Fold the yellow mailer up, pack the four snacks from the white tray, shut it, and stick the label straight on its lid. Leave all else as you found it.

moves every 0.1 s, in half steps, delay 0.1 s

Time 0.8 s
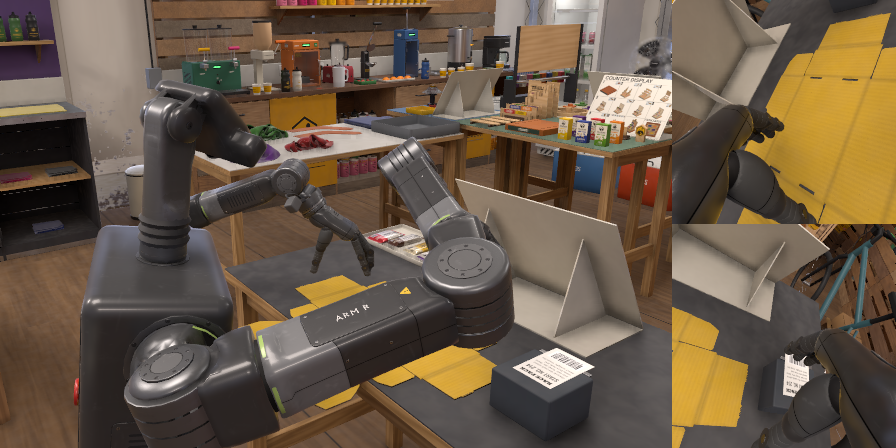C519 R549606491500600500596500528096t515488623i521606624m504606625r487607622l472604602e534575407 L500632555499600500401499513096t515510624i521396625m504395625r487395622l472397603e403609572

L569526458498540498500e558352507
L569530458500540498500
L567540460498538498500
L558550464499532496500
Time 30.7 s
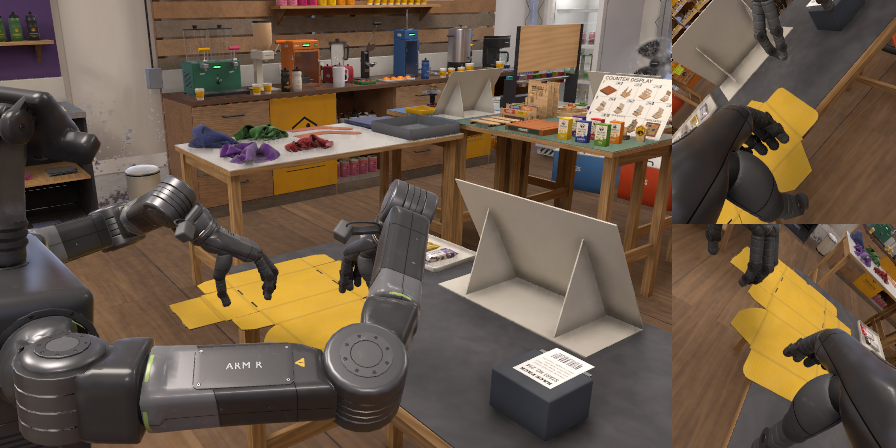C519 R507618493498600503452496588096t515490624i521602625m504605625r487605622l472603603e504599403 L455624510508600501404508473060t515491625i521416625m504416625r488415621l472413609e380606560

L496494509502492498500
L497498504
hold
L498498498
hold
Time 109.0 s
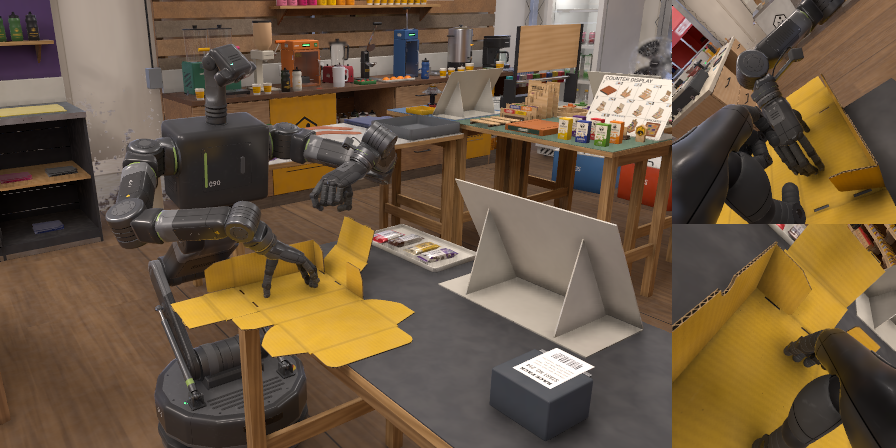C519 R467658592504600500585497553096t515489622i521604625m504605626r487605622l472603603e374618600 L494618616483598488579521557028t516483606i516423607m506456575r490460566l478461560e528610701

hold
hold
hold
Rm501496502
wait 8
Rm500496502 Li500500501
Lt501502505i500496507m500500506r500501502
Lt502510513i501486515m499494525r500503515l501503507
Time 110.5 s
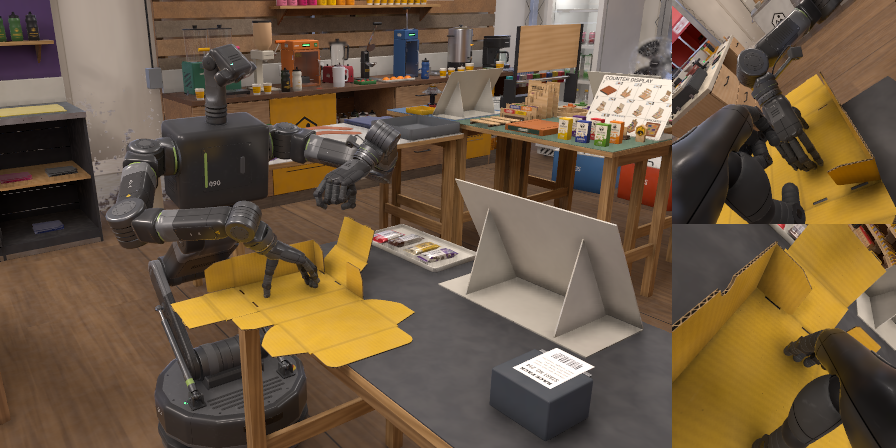C519 R467658592503600500585497553096t515489622i521604625m504605625r487605622l472603603e374618600 L495618616483598488579521557028t516483607i516423608m506456575r490460566l478461560e528609702

Lt499520516i502476515m498469544r498484543l500497531
Lt498524511i504478508m498446541r497446552l496469547
Lt500518504i504488501m499450523r498433535l491439534
Rm501496502 L500498500t500509499i503496499m500467505r500457511l493443511
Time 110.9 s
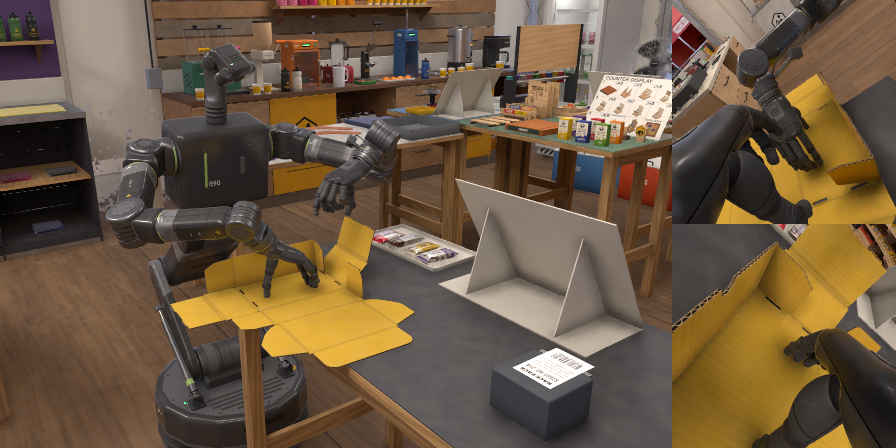C519 R467658592503600500585497553096t515489622i521604625m504605625r487605622l472603603e374618600 L495618616483598488579521557075t516503624i518398625m504428620r488444612l478457593e528609702

Lt499503499m500485500r500482499
Lr500492499l501490496
Ll501495497
Ll501496498
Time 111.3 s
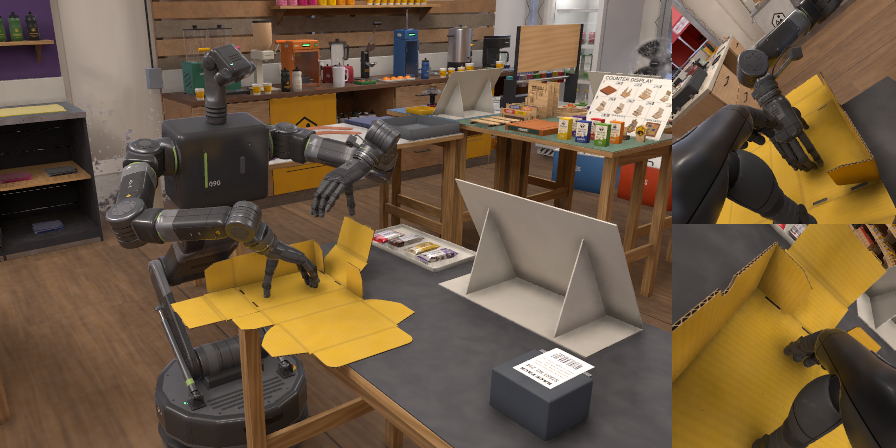C519 R467658592503600500585497553096t515489622i521604625m504605625r487605622l472603603e374618600 L495618617483598488579521557096t515511623i521394624m504394625r488397622l471400605e528609702

Ll500497498
hold
hold
hold
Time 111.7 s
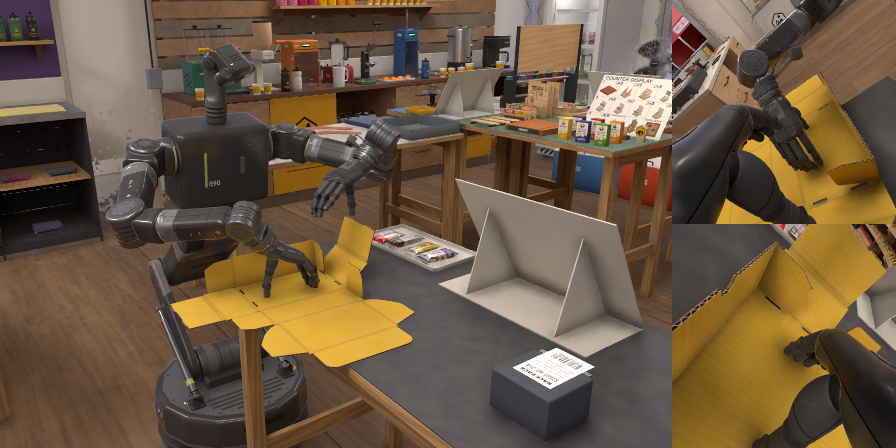C519 R467658592503600500585497553096t515489622i521604625m504605625r487605622l472603603e374618600 L495618617483598488579521557096t515512623i521394624m504394625r488393622l472398603e528609702

hold
R493508503t499506502
R493480503t500504501i500502499m501498502r500502500l500501499
R490438500t500503501
R486400499498502502500t500507502i500495501m500498500r500497500l500499500e496446489 L496496501500500498500
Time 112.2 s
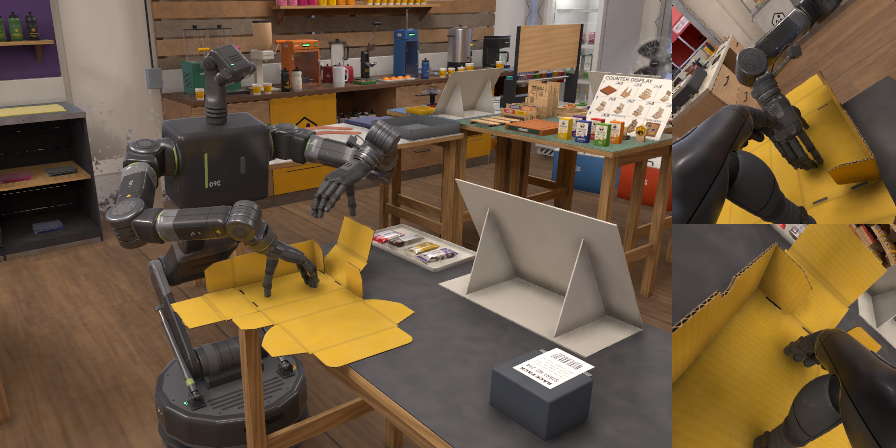C519 R466657592501600501585499553096t514493624i521604625m504604626r487605622l472603603e374618600 L495618616483598488579521558096t515512623i521394624m504394625r488393622l473399604e528609702

R470398498500512500500t500511501i500488501m499495498r500490500l500495503e472450489 L491496494503500493500
R456418498500524498500t500513500i500484501m499492498r500488500l500492504e449464488 L485500483509500487500t500499501i500502501m500502500r500502500l499498499
R448442496502534498500i500488500m500490499r500488500 L473512472509502487500
R446460496503538496500t500507500i500489500m500488500r500488500l501495502 L462528466508502489500
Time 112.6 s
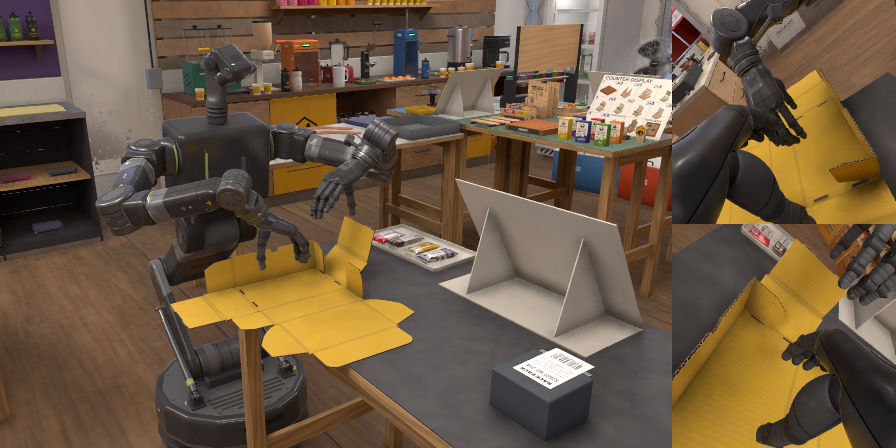C519 R461638592501600500589499546076t515504625i521593625m504598625r488597622l472599605e368608597 L494618615487599491580516558096t515512623i521394624m504394625r488394622l473399604e527607699

R445470498501540496500i500495500m500488500r500489500l501493503 L448544464506504491500
R445472500501540496500t500503500i500496500m500495500r500495500l500490503 L438556462506504491500
R447472502503538496500t500499500i500499500r500497500l500491502 L436566463503506493500
R447474502503538494500t500505500i500496500m500499500 L441572466503506494500e466522463
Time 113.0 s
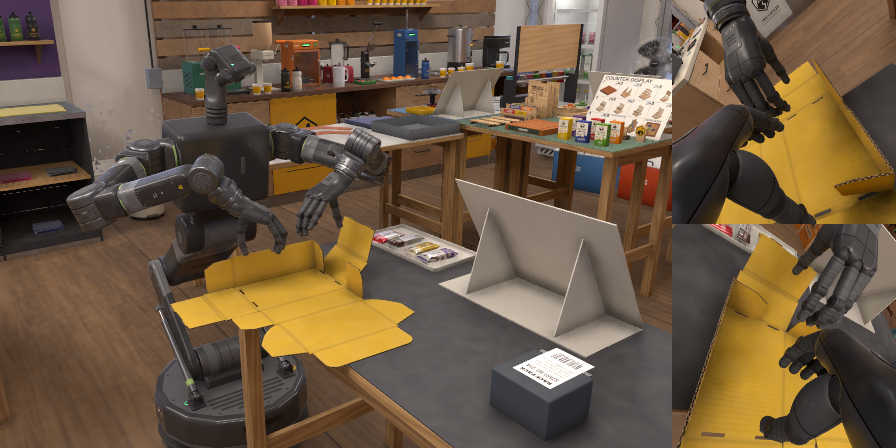C519 R450631591504600500598496519058t515511625i521584625m504584625r488584622l472590609e352606597 L485626607494600497582507557096t515511623i521396625m504395625r488395622l472398604e521608690

R446480504505538493500t500501500i500499500m500498500 L452582473503506494500
R446488508507538493500t500504500i500497500 L461586480503504494500
R444498514512536492500t500498500i500501500m500498500 L470592486503504496500
R444506518514534488500m500499500 L478590490501504496500
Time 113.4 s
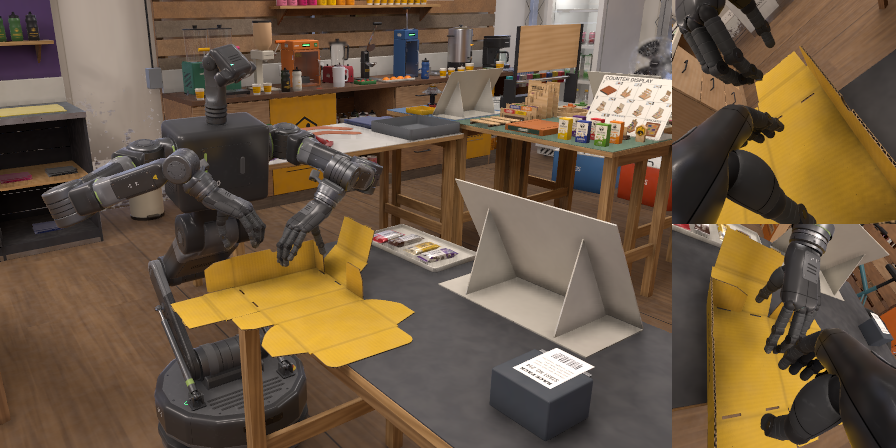C519 R439627592509600502599491492054t515513625i521581625m504583625r488583622l472584609e337605600 L474643601498600500585501553096t515511623i521396625m504395625r488395622l472398604e515613684

R443512522517534487500 L489568496
R445514524519532487500 L494540499498502500500
R445514524519532487500 L502524502
R445514524519532487500 L502524502
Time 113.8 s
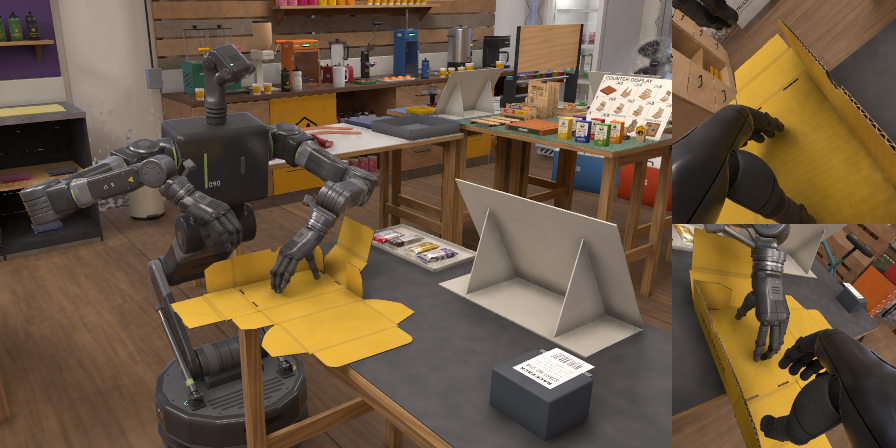C519 R427629596519598509593485466056t515511625i521582625m504583625r488583622l472584609e320605608 L471657599500600500586500552096t515511623i521396625m504395625r488395622l472398604e511620683

R445516522519532487500 L503530505
R445516522519532487500 L503536505
R445516520517532487500 L503536505
R450514519517530487500 L503536505t501498501m500499502
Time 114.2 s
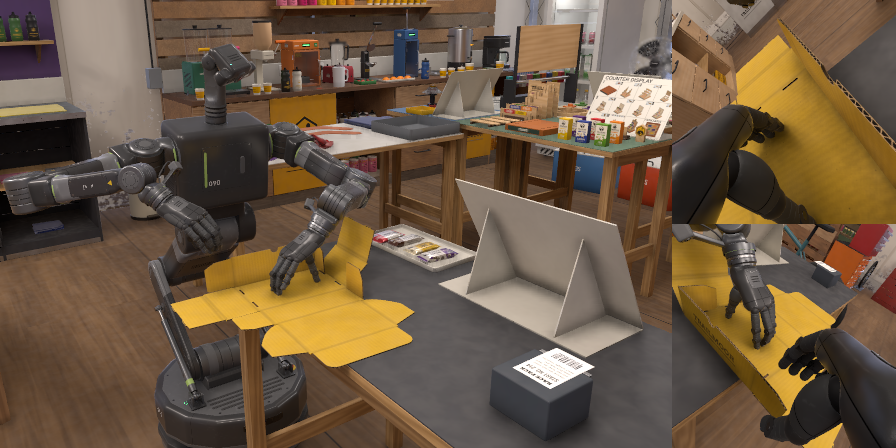C519 R416632601532593516581482444056t515511625i521582625m504583625r488583622l472584609e304602620 L471658599498600497586503551096t515512623i521396625m504396624r488395622l472398604e511622683

R469510512512518492500
Lt501497501
Lt501496501m500497502
Lm500497503
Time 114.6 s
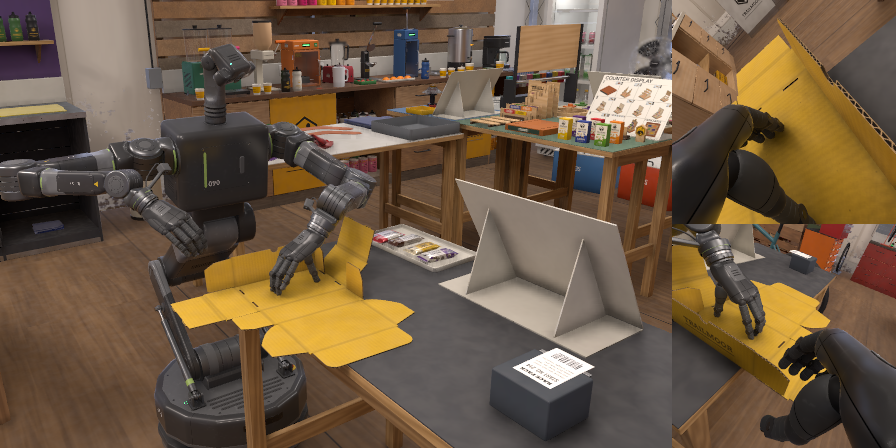C519 R409634604540590518571482431056t515511625i521582625m504583625r488583622l472584609e296598629 L471658599498600497586503552096t514513623i521396625m504397624r488395622l472398604e511622683

L505536505t502495502
Lm499497503
Lt501495502m499497502
R505500495 Lt501495502
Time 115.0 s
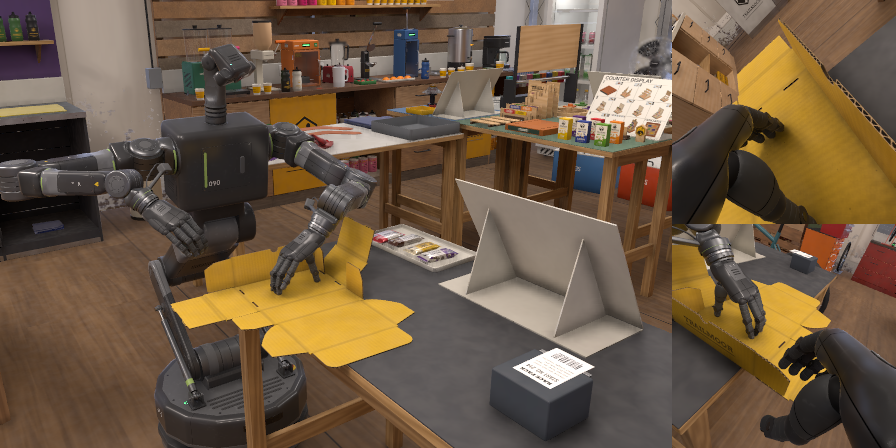C519 R409634604540590518571483432056t515511625i521582625m504583625r488583622l472584609e296598629 L471658599498600496586504551096t515512623i521396625m505397625r488395622l472398604e511622684

R505502493 Lm499496501
hold
Lt502495502
Lm498496501
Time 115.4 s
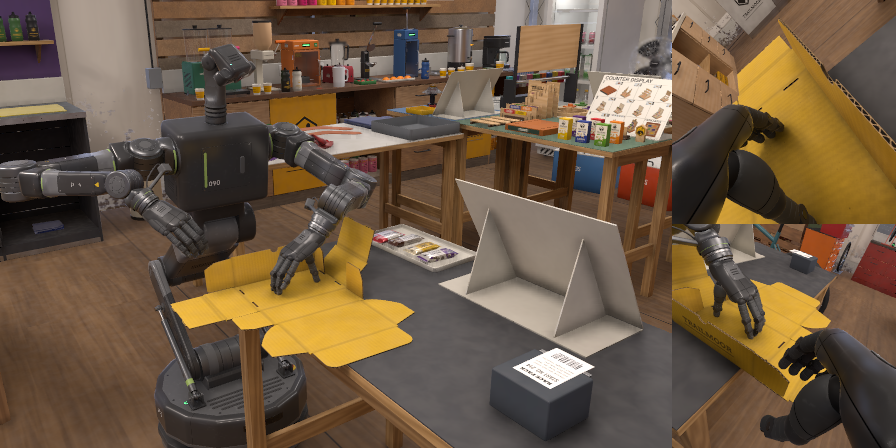C519 R409634603540590518571483432056t515511625i521582625m504583625r488583622l472584609e296598628 L471658599498600497586504551096t515511623i521396625m505396625r488395622l472398604e511622684

Lt502494502
R503508496
R502538498
R502568498
R503574496
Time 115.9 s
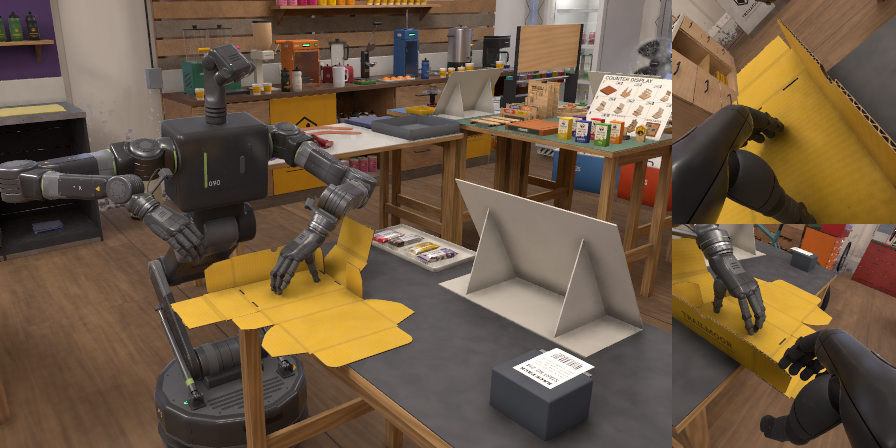C519 R409639603540590518571483432056t515511625i521582625m504583625r488583622l472584609e296599628 L471658599498600497586503551096t515511623i521396625m504396625r488395622l472398604e511622684

R503564494
R503558493 Lm498496501
R506554489
R520532469
